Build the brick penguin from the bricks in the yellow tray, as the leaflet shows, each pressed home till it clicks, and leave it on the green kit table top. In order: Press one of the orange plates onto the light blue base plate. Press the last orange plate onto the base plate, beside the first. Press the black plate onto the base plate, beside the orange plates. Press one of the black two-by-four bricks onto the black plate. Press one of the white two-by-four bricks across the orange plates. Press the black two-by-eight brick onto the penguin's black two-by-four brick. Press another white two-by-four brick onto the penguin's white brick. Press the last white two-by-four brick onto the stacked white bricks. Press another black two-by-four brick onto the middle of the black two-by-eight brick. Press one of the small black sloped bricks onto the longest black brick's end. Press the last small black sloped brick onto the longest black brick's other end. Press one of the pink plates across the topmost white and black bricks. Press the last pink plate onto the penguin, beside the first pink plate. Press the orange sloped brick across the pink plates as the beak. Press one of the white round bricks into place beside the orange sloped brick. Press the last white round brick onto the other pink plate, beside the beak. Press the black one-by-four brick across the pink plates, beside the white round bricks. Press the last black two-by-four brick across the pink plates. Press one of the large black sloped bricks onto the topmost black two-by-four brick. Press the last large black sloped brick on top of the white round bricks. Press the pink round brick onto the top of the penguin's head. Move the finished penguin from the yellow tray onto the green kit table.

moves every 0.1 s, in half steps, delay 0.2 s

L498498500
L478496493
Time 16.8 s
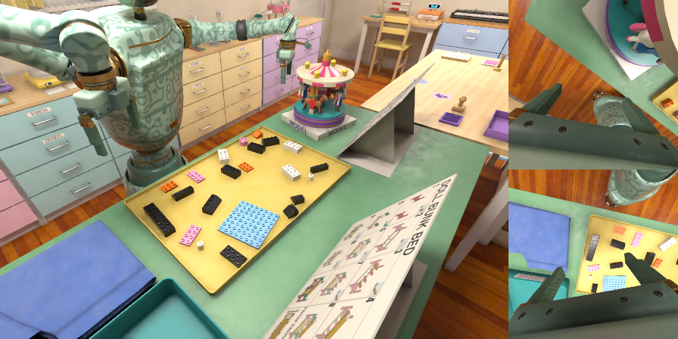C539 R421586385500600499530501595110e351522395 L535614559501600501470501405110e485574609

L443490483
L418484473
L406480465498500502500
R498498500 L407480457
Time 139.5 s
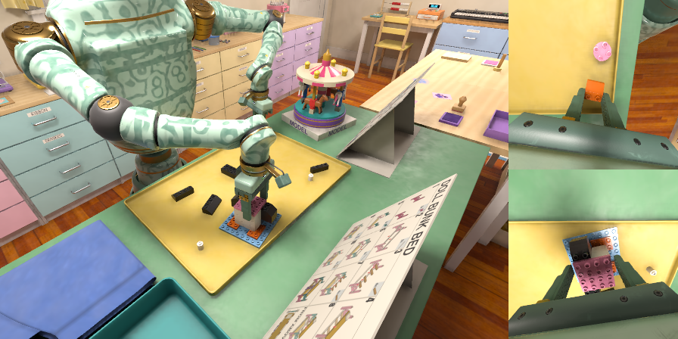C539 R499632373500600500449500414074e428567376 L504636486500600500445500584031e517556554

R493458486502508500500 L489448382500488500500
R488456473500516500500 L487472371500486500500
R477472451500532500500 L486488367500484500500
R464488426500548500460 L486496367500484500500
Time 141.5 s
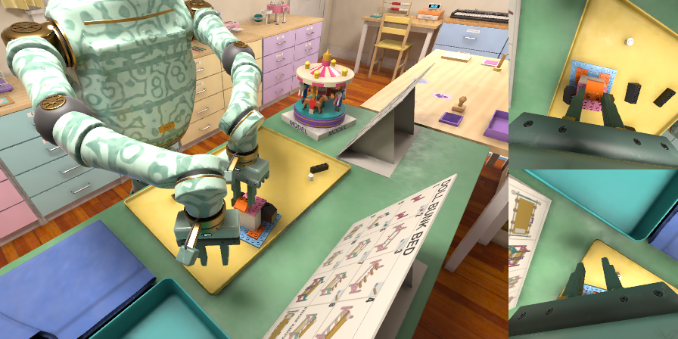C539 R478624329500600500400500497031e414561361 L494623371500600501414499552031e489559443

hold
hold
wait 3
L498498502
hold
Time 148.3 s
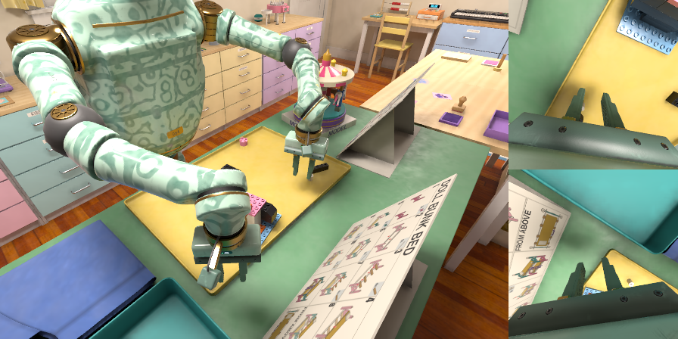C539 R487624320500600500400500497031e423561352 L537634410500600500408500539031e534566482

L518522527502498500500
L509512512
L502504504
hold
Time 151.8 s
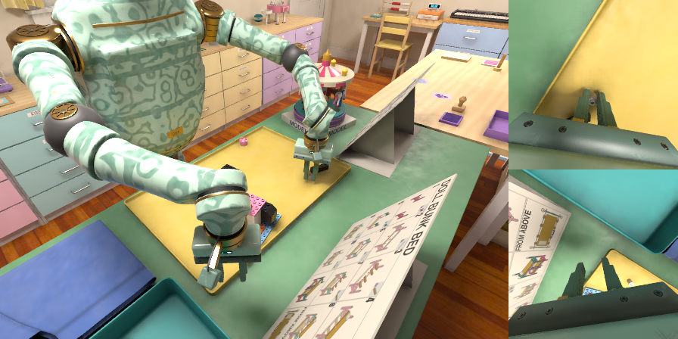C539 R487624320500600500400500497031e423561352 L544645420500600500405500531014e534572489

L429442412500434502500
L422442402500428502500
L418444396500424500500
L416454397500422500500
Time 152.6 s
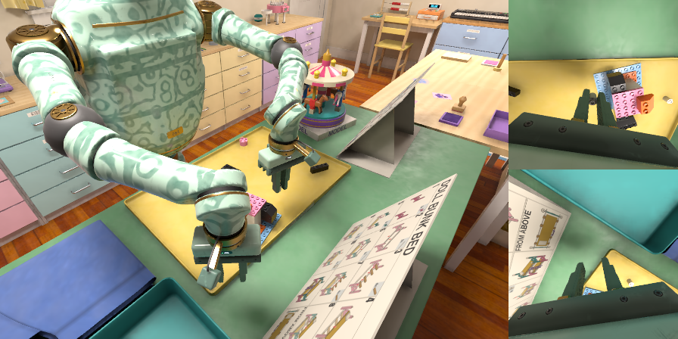C539 R487624320500600500400500497031e423561352 L514625382500600501419500441014e521559453

L466502458498466500500
L483508475498480500500
L493512490500492500500
L498508498
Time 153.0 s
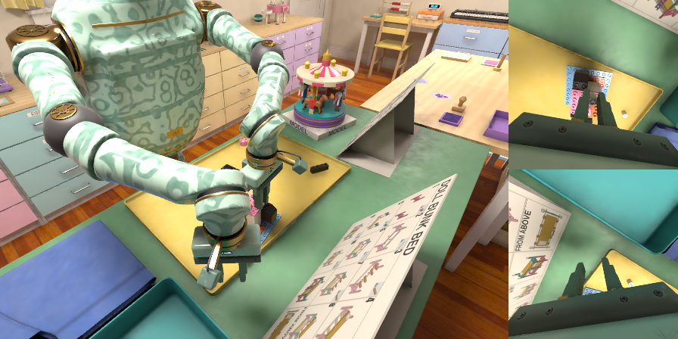C539 R487624320500600500400500497031e423561352 L503624369500600500446500416014e507558440

hold
hold
hold
hold
hold
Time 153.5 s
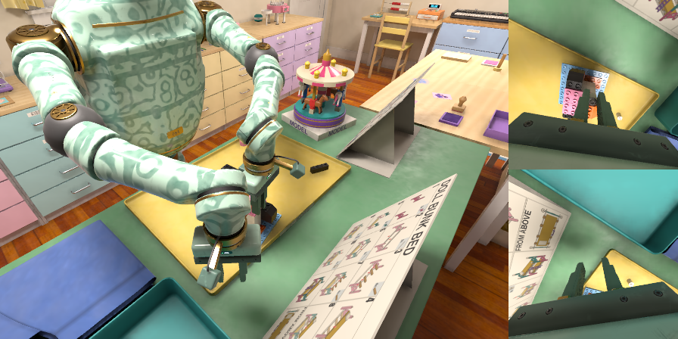C539 R487624320500600500400500497031e423561352 L502625367500600500449500414014e505559438

L490502507
L484504509
L488506507
L494506504
L498506502
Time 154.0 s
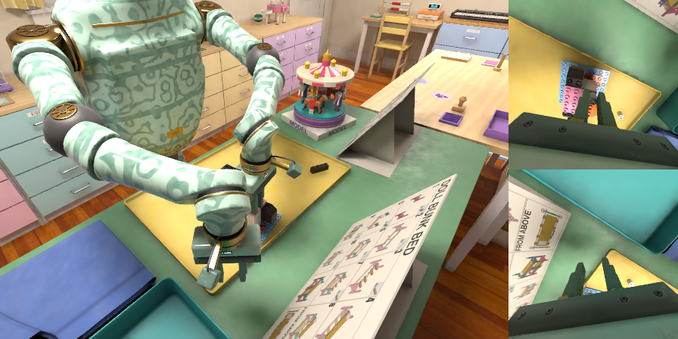C539 R487624320500600500400500497031e423561352 L501626368500600500448500414014e506559439

L500506500
L500508500
L500512500
L500514500
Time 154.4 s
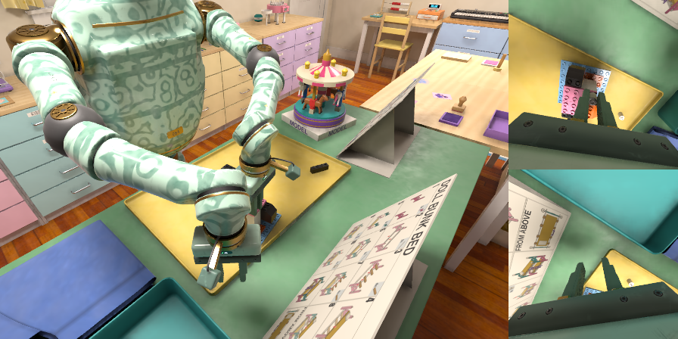C539 R487624320500600500400500497031e423561352 L500628368500600500449500414014e505560439

L500516500498500498500
L500518500
hold
hold
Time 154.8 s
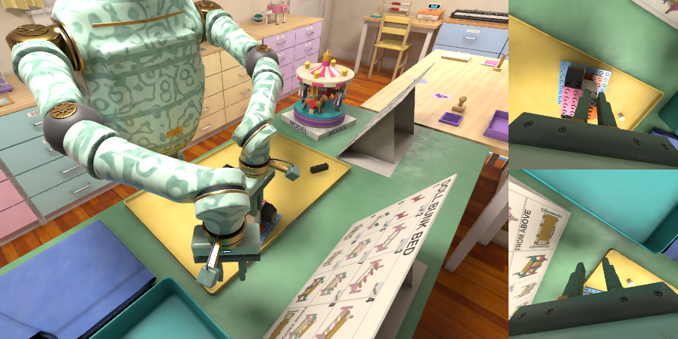C539 R487624320500600500400500497031e423561352 L500628368500600499449500414015e505561439

hold
L500506500e500496500
L500500500500500500511
hold
hold
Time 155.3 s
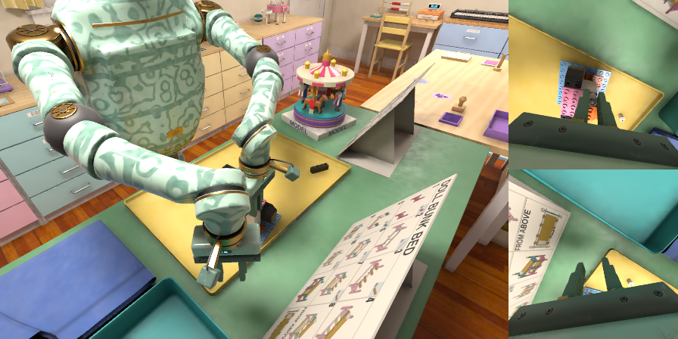C539 R487624320500600500400500497031e423561352 L500629368500600500449500414014e505560439

hold
L500494502
L500482502
R498500502 L500468502
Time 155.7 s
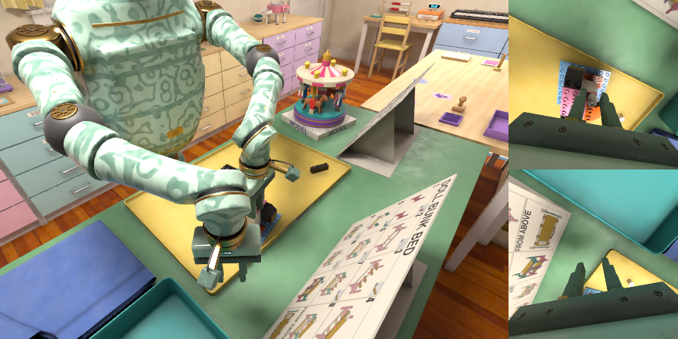C539 R487624320500600500400500497031e423561352 L500629368500600500449500414025e505560439

R495502510500498500500 L504456508500502500500
R487506521500494500500 L511452517500504500500
R474516542500486500500 L526468533500508500500
R459524560500480500500 L539492550500514500500
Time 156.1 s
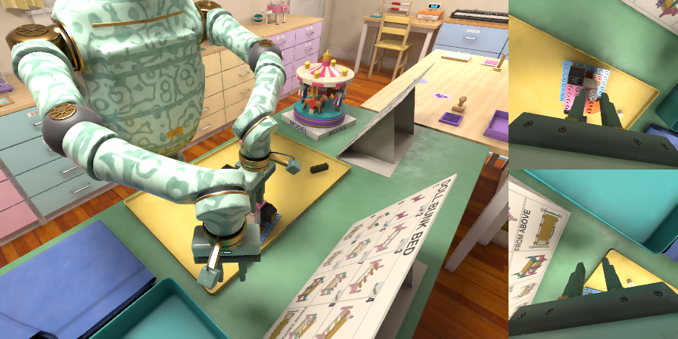C539 R487625321500600500400500497031e422561352 L501623369501600499448500415025e508557440

R445534583500474500500 L552508567500518500500
R435538598500470500500 L565516582502522500540
R434540602502470500500 L575522594502526502540
R439540592502472500500 L580528600500528502540
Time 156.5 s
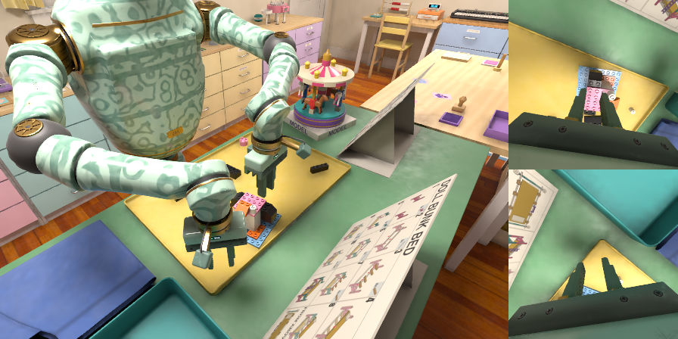C539 R479630333500600499402500483031e409565345 L509620379501600499440500420025e519555450

R452538573502478502500 L582532604500530500500
R467532554502484502500e480512499 L582532602500528498500
R480522531502490500500 L582532602502528500500
R491512515 L580534602502528500500
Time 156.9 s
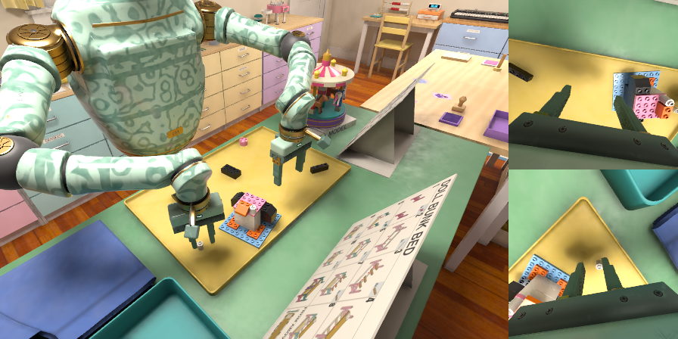C539 R467639352500600499407500463031e397570343 L526626400500600499425499434079e532559471

L575532594500526500500
L571532588500524500500e508506576
R500500500 L558532573500522500500
L545532558502516498500
